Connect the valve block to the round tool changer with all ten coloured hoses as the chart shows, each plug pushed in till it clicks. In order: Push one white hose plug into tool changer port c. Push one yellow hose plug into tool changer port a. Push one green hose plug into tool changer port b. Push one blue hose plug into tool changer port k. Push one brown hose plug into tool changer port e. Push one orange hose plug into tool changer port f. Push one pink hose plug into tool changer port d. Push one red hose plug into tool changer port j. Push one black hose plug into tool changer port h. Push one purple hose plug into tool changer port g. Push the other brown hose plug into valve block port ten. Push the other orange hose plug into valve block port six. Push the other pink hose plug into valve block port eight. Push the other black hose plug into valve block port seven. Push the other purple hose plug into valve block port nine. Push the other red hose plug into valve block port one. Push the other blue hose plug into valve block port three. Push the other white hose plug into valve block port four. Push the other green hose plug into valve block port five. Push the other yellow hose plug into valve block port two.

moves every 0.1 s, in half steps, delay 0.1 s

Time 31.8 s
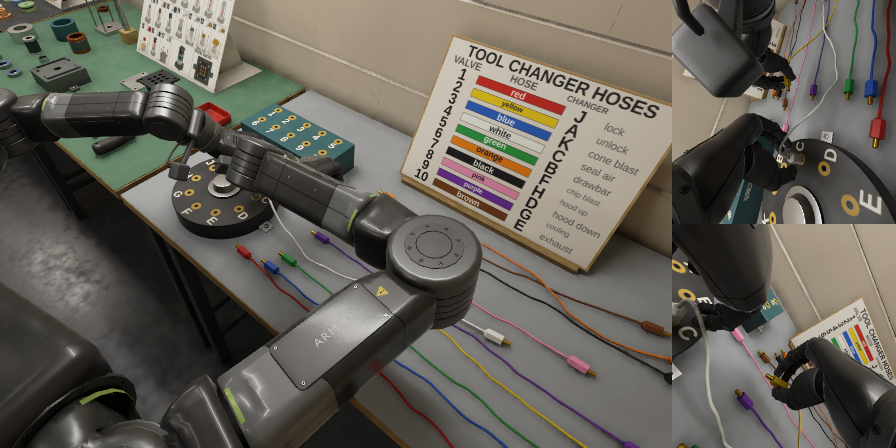C547 R497639397539592502539482590012t515530626i524557626m506557626r490543556l478542550e525591318 L460639410500597525400502494026t515474624i524433626m506432625r490459566l478461559e358601402

R518476545499480464500 L494416511501490502500
R514478540499480464500 L485410527503480501500
R511480532499480464500e483482516 L478404541503472503500
R507480523499478466500e487480510 L478398548503466503500
R505482517499478466500e490480506 L487398544503462503500
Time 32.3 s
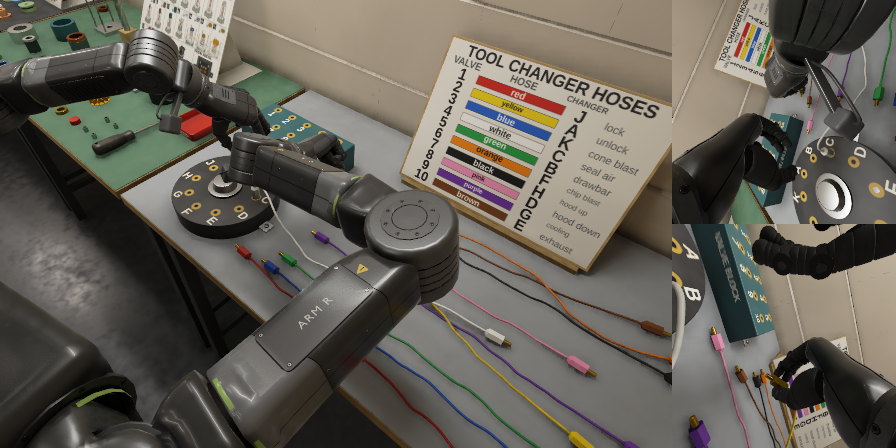C547 R502634407564577510516475596012t515530626i524557626m506557626r490543556l478542550e521586322 L456617417494596526403501476026t515474624i524433626m506433625r490459566l478461559e359589402

R500482511499478466500 L510408526505460502500
R497486503499480466500 L538426502506458504500
R494486496501480465500 L569450473506460504500
R491488488500478463500 L590472451506464504500e616452473
R488490481499478464500 L604490437504470505500e625460463
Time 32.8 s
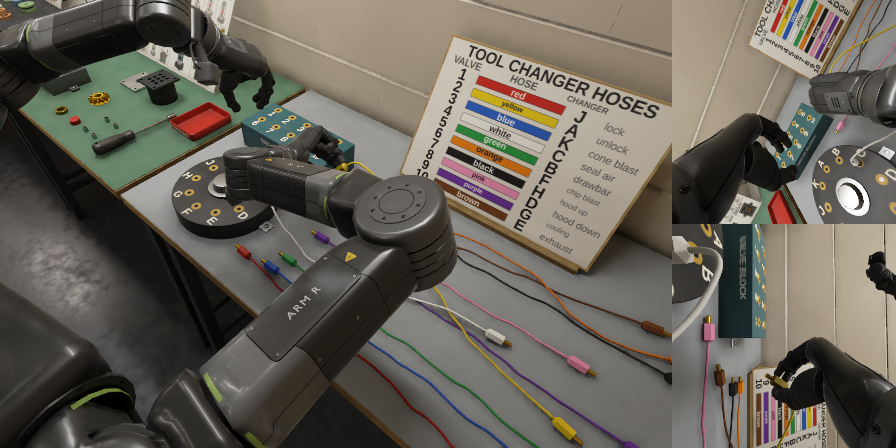C547 R501630408581555522491475596012t515530626i524557626m506557626r490543556l478542550e519582322 L466602417483595526416500446026t515474624i524433626m506433625r490459566l478461559e378575398

R483490474497480467500 L604496432503472503500
R478490468499480466500 L601500429505474502500
R476492462499480464500 L593506426504476500500
R476494462499480464500e497478497 L575512423503482501500e595492442
R476492460497480465500 L554518420e566484450
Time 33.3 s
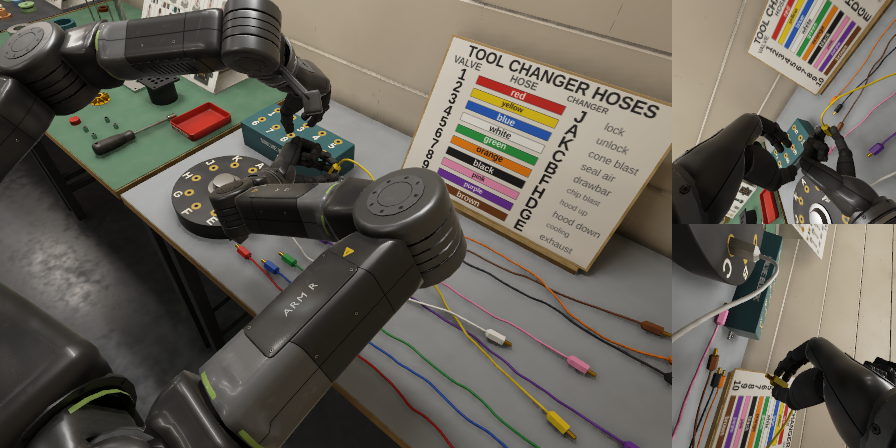C547 R497627401588530537467482593012t515530626i524557626m506557626r490543556l478542550e519578321 L489603399475594524429499429026t515474624i524433626m506433625r490459566l478461559e407570385

R473494459497480465500 L533518433e537482464
R473492459499480466500t500515496m500494497 L516512455
R475494465498482468500 L506508476
R479494470499484470500e509506494 L500504489
R484494476499488477500e516516491 L499500496
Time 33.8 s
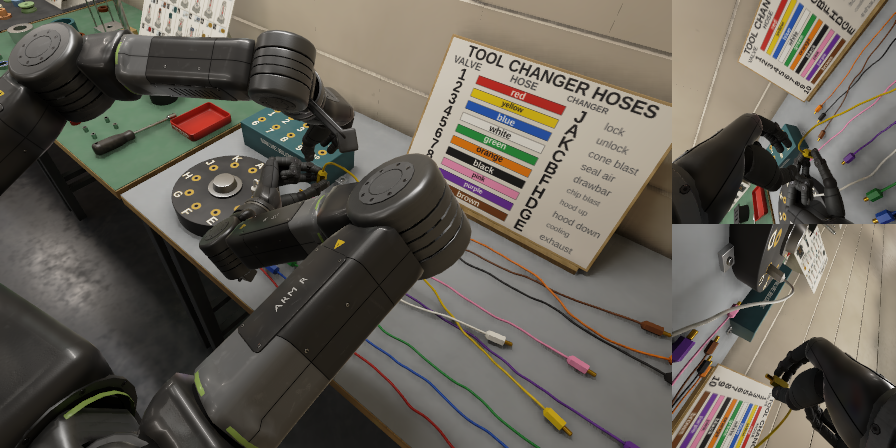C547 R491625393586506551449496586012t514530626i524557626m507558626r490543556l478542550e518574320 L495606389475594524430500428026t515474624i524433626m506433625r490459566l478461559e412568379

R491496482499492486500e518518491
R492496490499496492500e510510494
hold
hold
hold
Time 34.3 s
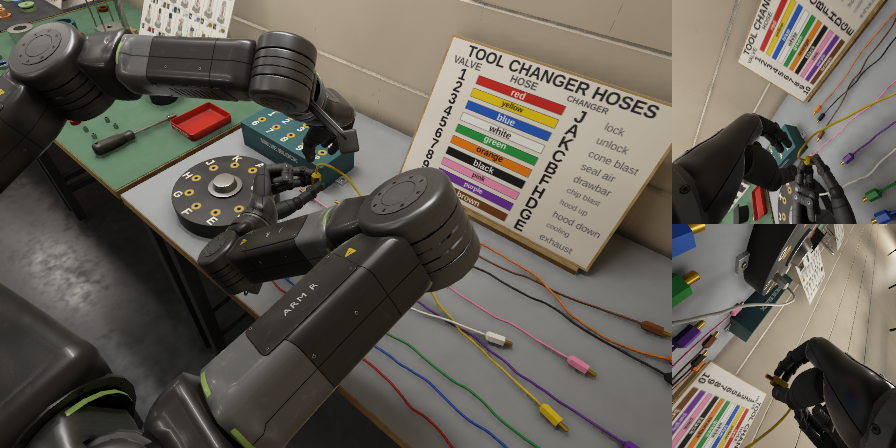C547 R490624391584500554446500584012t514530626i524557626m507558626r490543556l478542550e521577319 L495606389475594524430499429026t515474624i524433626m506433625r490459566l478461559e412568379

hold
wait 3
R496498500
hold
R496498500
hold
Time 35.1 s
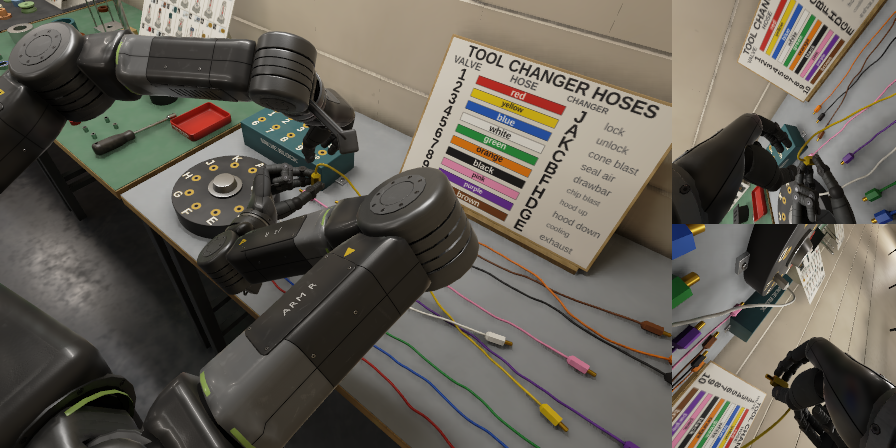C547 R490625391584500554446500584012t514530626i524557626m507558626r490543556l478542550e520577319 L495606389475594524430499429026t515474624i524433626m506433625r490459566l478461559e412568379

hold
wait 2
L497506499502498499500
L496518500
L496534501
L495542504
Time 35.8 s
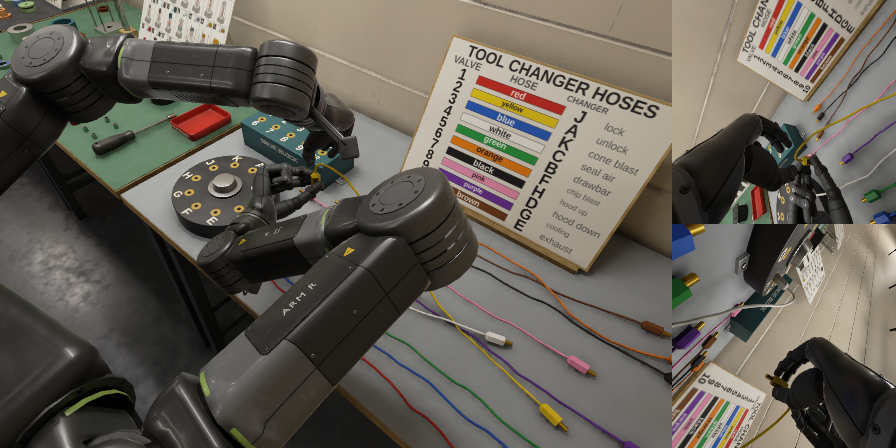C547 R490625391584500554446500584012t514530626i524557626m507558626r490543556l478542550e520577319 L495611389475594524431500428026t515474624i524433626m506433625r490459566l478461559e412570380

L494540502
L493534503
L491528504499500498500
L490528506
L490524506
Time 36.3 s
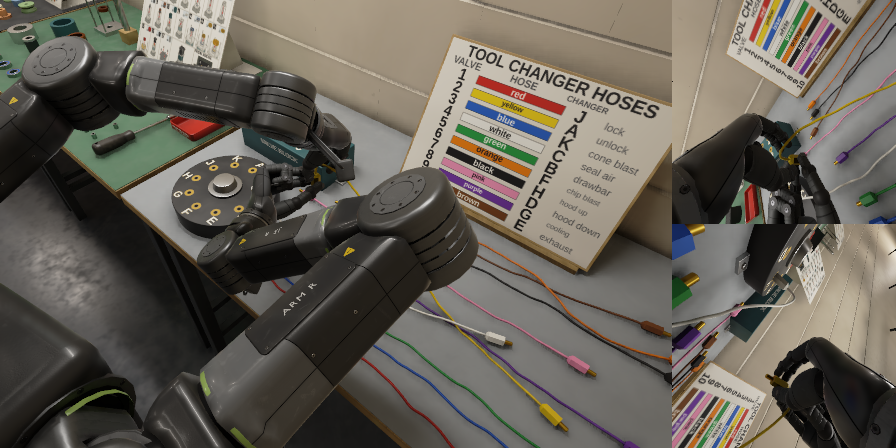C547 R490625391584500554446500584012t514530626i524557626m507558626r490543556l478542550e520577319 L493619390476594524431500428026t515474624i524433626m506433625r490459566l478461559e411574383

L491518506
hold
L497502499
hold
Lt500495500i500506500m500505500
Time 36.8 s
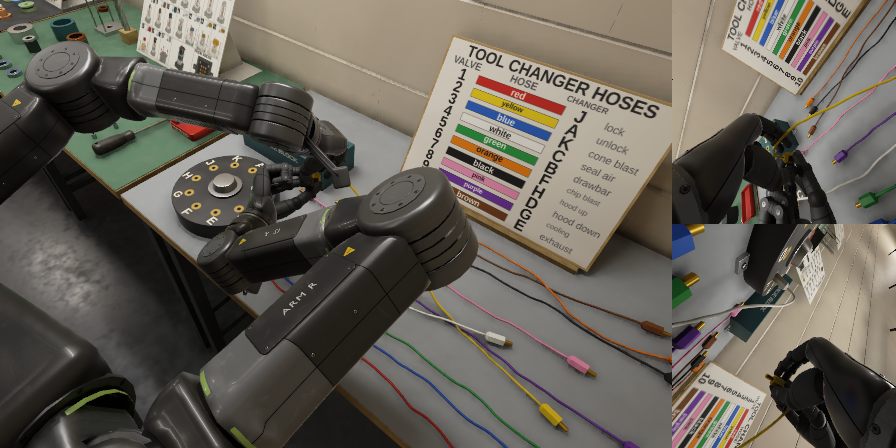C547 R490625391584500554446500584012t514530626i524557626m507558626r490543556l478542550e520577319 L493621391476594524431500428026t515474624i524433626m506433625r490459566l478461559e411576384

hold
Lt500495500i500506500m500505500
Lt500496500i500507500m500505500
Lt500496500i500506500m500505500
Lt500498500i500507500m500503500
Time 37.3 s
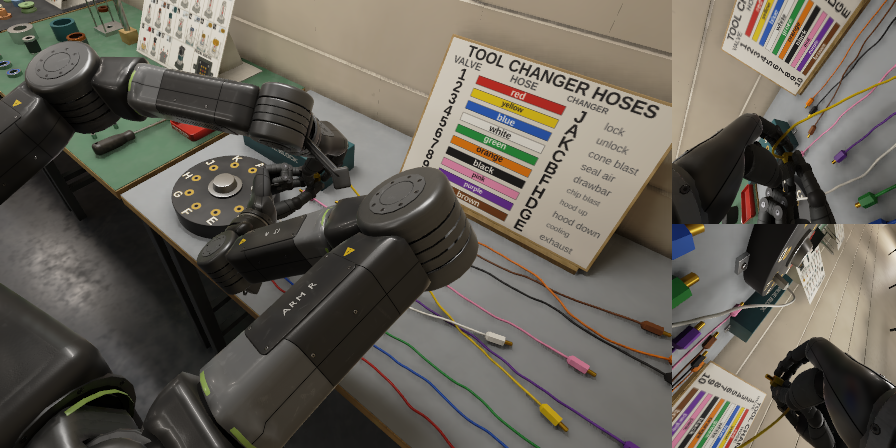C547 R490625391584500554446500584012t514530626i524557626m507558626r490543556l478542550e520577319 L493621391476594524431500428013t515469625i524442626m506439626r490459566l478461559e411576384

Lt500497499i499503499m500502499
Lt501490497i499505498m500505498r500500499l501500499
Lt502484495i498507497m500507497r500500497l501500497
Lt501487496i499506497m500506497
Li498508497m499506497r500500497
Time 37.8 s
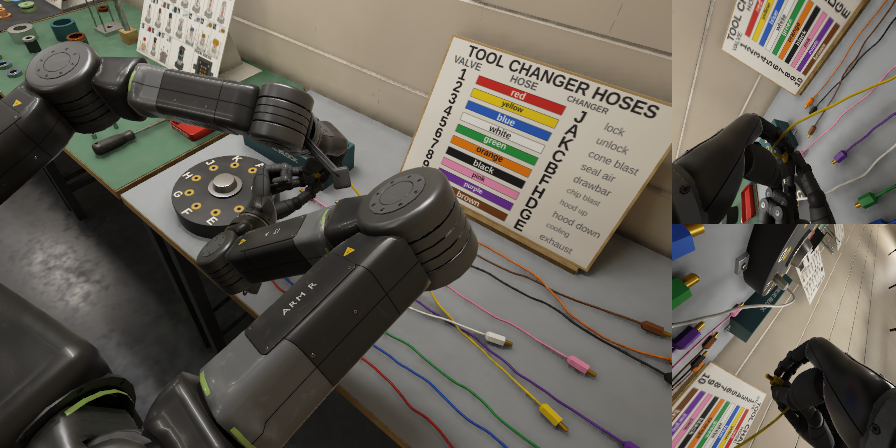C547 R490625391584500554446500584012t514531625i524557626m506557625r490543556l478542550e520577319 L493621391476594524431500428009t514466624i524443626m507441625r490459563l479461557e411576384

Lt502489497r500500497l500500498
Ll501499498
Lt503488497i498509497r500500497l501499498
Lr500500497l500499498
Rt500511497i500496498m500496499 Ll500500498
Rt500504499i500498499m500499499 Lt503487496i498510497m500506498r499499497l500500498
Rt500499500i500501500m500501500 Ll500499498
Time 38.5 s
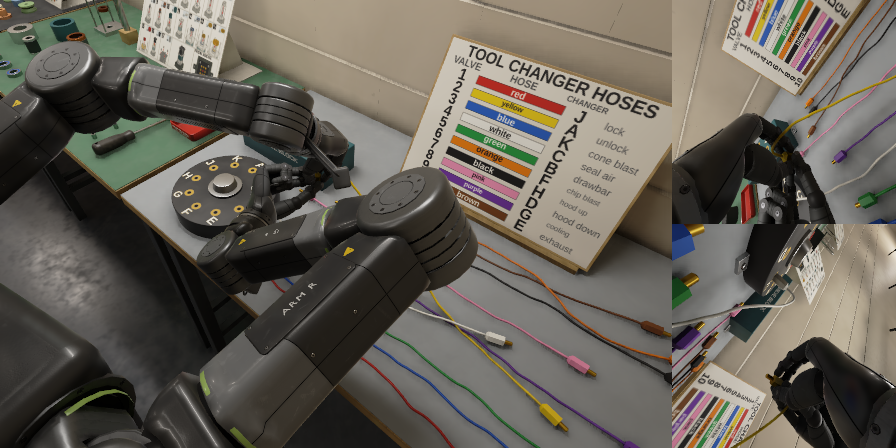C547 R490625391584500554446500584012t514531625i524558626m507557625r490543556l478542550e520577319 L493621391476594524431500428009t514466624i524443626m506441625r490459558l479460552e411576384

Rt500499500i499501500m500501500 Lt503486495i498511496m500507497
Rt500498500i499502500m500502500 Lr500499499
Rt500498500i500502500m500503500 Lt502485495m500508497r500498499
Rt500495500i500506500m500507501r500499501l500499501
Rt501493499i500510500m500514501r500499502l501497503
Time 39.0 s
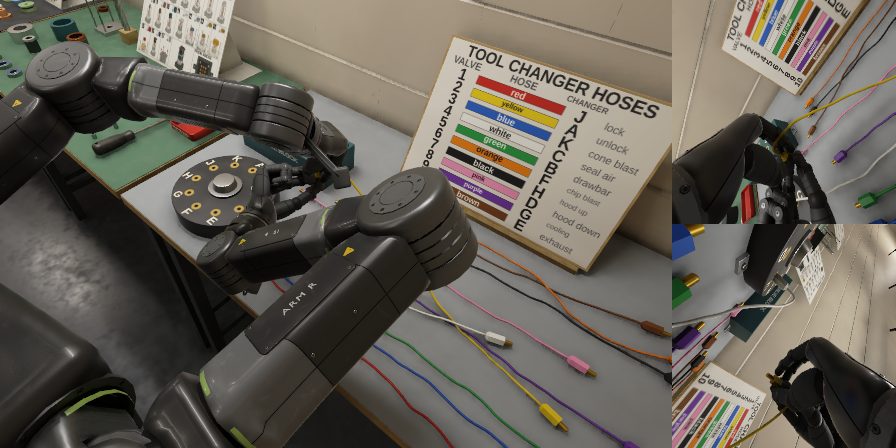C547 R490625391584500554446500584017t514528626i523561626m506558624r490543556l478542550e520577319 L493621391476594524431500428007t514465624i525443626m507442625r490458556l478459551e411576384

Rt501496499m500515501r500498506l500499504
Ri500504499m500508500r500499504l500499503
Rt500501500m499500500r500499507l501499506
Rm500497500r500499505l501499504
Rr500499503l501500504
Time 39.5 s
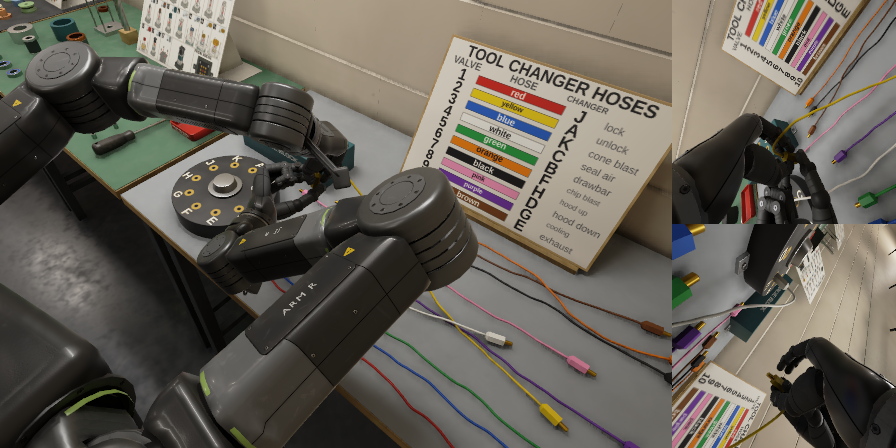C547 R490625391584500554446500584032t515524625i523569625m506571625r490541563l479539557e520577319 L493621391476594524431500428007t514465624i525443626m507443625r490457556l478459551e411576384

Rr500500502
Rr500500501l500500501
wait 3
R495498498 L497496499
R488498492 L497486499
R477500486 L496476500
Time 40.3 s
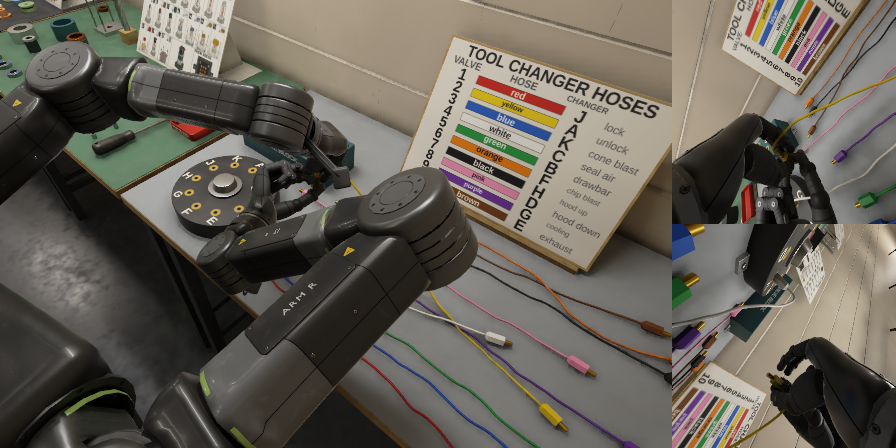C547 R489625390584500554446500584031t515524625i523569625m506570625r490540566l479539559e520577320 L493621391476594524431500428007t514465624i525443626m507443625r490457556l478459551e411576384

R463502476 L494464502500502500500
R451504470501500502500 L488462507500504500500
R456502470499506509500 L475472523500512500500e465482516
R471498477501512519500e484516519 L458490540500520500500e438492533
R488492487502518527500 L439506559500530500500t503483494i497511496m499508496e411510553
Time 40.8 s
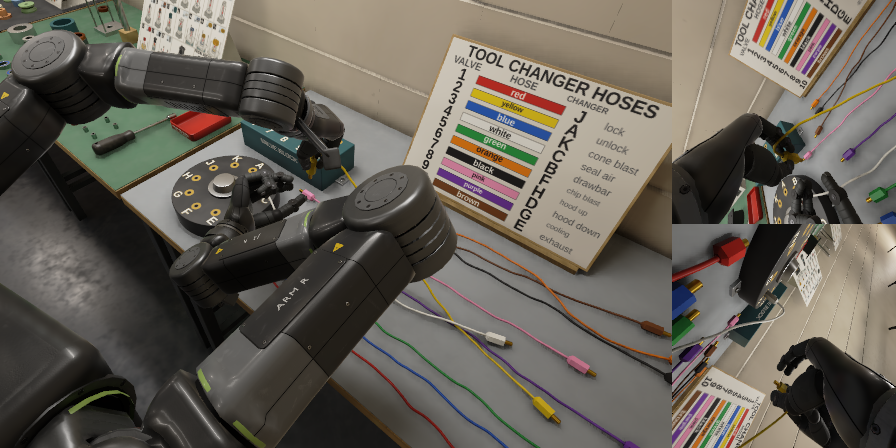C547 R481626384586506551449496586031t515524625i523569625m506570625r490540566l479539559e516581325 L489615395477594526426500433007t514465624i525443626m507443625r490457556l478459551e404572387

R499488492503520533500t500504499i500498500m500497500 L429512569500538500500
R506488493501522536500t500507499i500496500m500495500 L422516574500542500500
R508490493501522536500t500506500m500495500 L420518575500542500500
R509490494501522536500i500496500m500495500 L423518576500540500500
R509488494502522538500t500502500i500496500 L422518579501540502500e393532523
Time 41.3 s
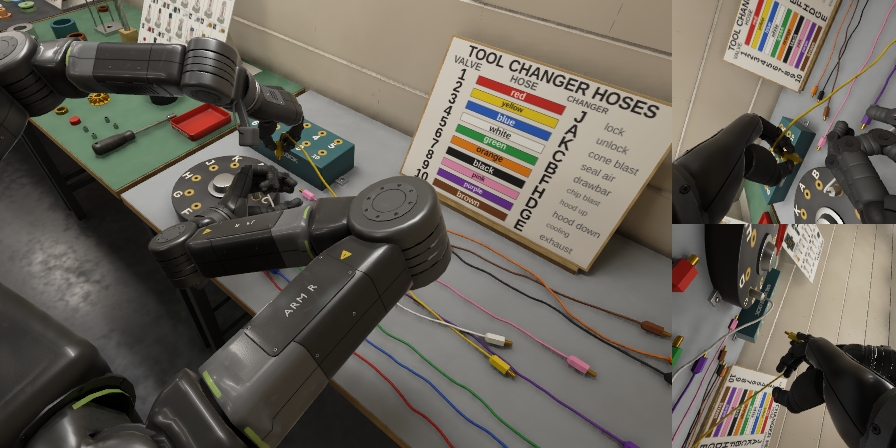C547 R482624382588534534471482594019t515530625i523564625m506563625r490540566l479539559e519586324 L470619416488594532406500465007t514465624i525444626m506443625r490457556l478459551e377580399

R510488494501522536500t501503499i500498500m500497499 L423518576501542502500
R510488492503522535500t500501500m500499500 L426522573500540500500
R512488491503522535500t500503499i500499499m500498499e512512491 L439536559500532500500
R510490492503520535500t501508498i500497499m500496499r500500498l500500498e513508488 L456552541500524500500
R512490493501520536500t500499500i500499500m500501500r500499500l501500500e512502487 L475564519
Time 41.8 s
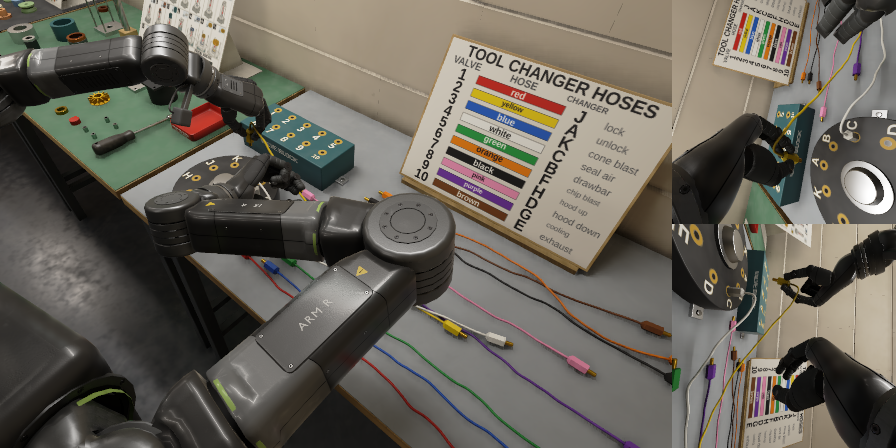C547 R485623380578559520495474596009t516536623i523561624m506559624r490540565l479539559e522589322 L455629431497594535400499492006t515465624i525444626m506443625r490457556l478459551e357589402

R510492492501522536500t500501500i500501500m499500500r499500500e509490490 L489564504500506500500
R508496493501522536500t499495501i500501501m500503501r500500501l500500501e506472489 L498556494
R503500492501522536500m500501501e506462487 L499538496
R499502492503522535500e504464488 L501514497
R494508491502522538500e500468489
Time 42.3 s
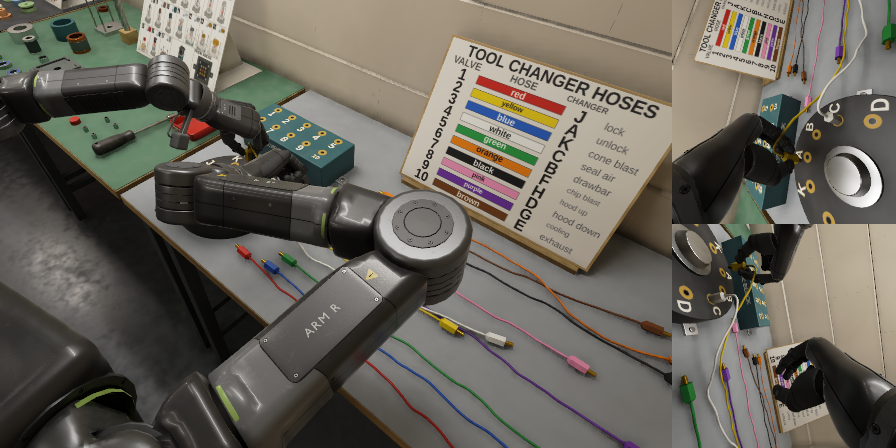C547 R485624379561579509519475595015t515532624i523562625m506562625r490540566l478539559e523583319 L454639431497594535400499493006t515465624i525444626m506443625r490457556l478459551e355595402

R493512492502520538500e501468487
R493510492501522536500e506478487
R492514490501522536500e511502489
R490516491501522536500
R493518492502522538500
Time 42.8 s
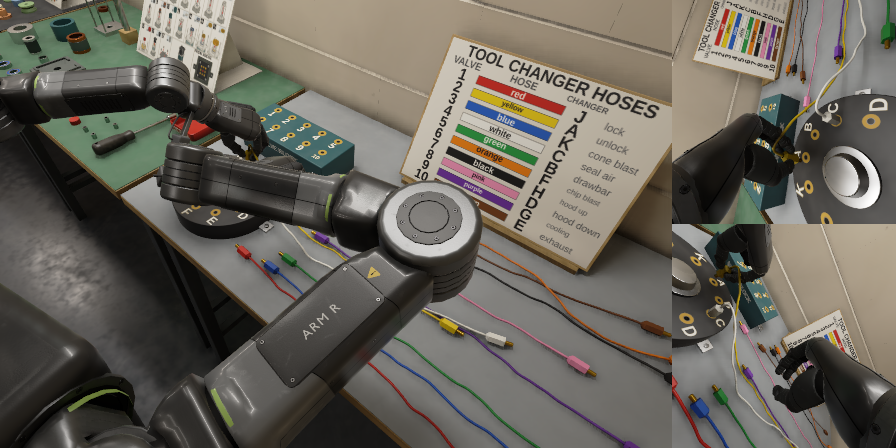C547 R482629377532595501545484588015t515532624i523562625m506562626r490540566l478539559e524581316 L454639431497594535400499493006t515465624i525444626m506443625r490457556l478459551e355595402

R493520492501520536500
R493534492501520536500
R493548492503520535500
R493564492504518531500
R495568493503514523500
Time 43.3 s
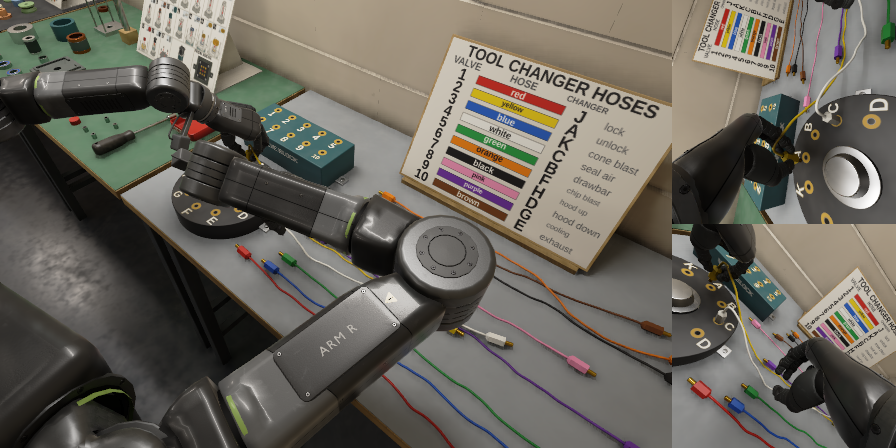C547 R479640375504600500561498579015t515532624i523562625m506562626r490540566l478539559e529592313 L454639431497594535400499493006t515465624i525444626m506443625r490457556l478459551e355595402

R498558494501508513500
R500538496e503518497 L499498498
R499518498
hold
hold
